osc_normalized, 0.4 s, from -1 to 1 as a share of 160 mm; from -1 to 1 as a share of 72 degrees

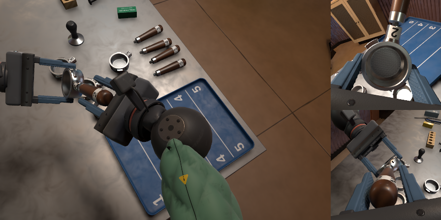R 749 109 307, -20 89 -41, 91 33 26, 42. L 732 210 223, 81 -50 -32, -58 -56 -59, 69. Camera 679 -119 708, 35 26 -90, 76 -65 11

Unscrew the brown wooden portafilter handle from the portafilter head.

[0.016, 0.002, -0.005, -0.059, 0.436, -0.351, 0.24, -0.003, 0.000, 0.002, 0.000, 0.000, 0.000, -0.08]
